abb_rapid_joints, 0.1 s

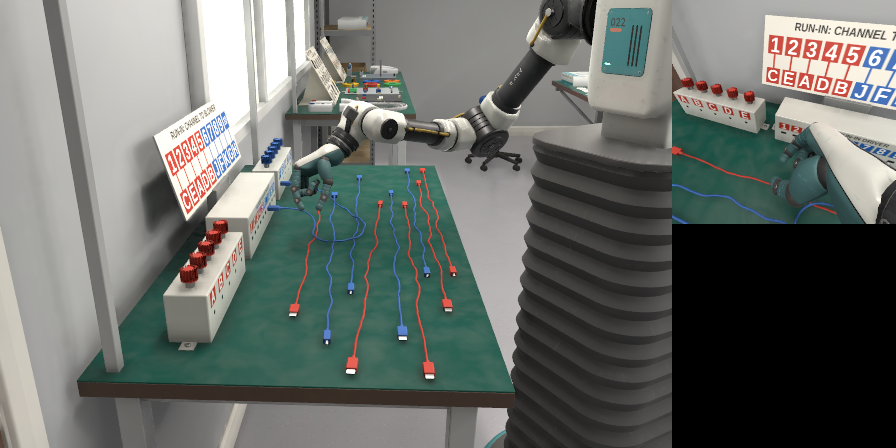R joints 3 37 105 34 -57 51, 505 -375 105, 27 46 -85, 86 -51 0, 11, tips 15 28 124, 15 65 126, 6 44 74, -10 40 66, -21 39 60. Torso joints 387. Base. Camera 984 725 507, -41 -84 -35, -90 44 -1
MoveAbsJ [2.6,36.6,104.7,33.5,-56.5,51.0], vmax, fine, tool0;
g_MoveTo 11.4;
Set_thumb [15.1,28.1,124.2];
Set_index [15.2,65.2,125.6];
Set_middle [6.5,43.7,74.3];
Set_ring [-9.5,40.3,65.9];
Set_little [-21.3,38.9,59.7];
Set_torso [387.3];
Set_base [0.0,0.0,0.0];

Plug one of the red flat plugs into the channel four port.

MoveAbsJ [2.7,36.5,104.6,33.4,-56.6,50.9], vmax, fine, tool0;
g_MoveTo 11.1;
Set_thumb [15.3,28.0,124.2];
Set_index [15.1,65.4,125.6];
Set_middle [6.4,43.7,73.6];
Set_ring [-9.5,40.4,65.7];
Set_little [-21.2,38.9,59.7];
Set_base [25.1,40.8,0.0];
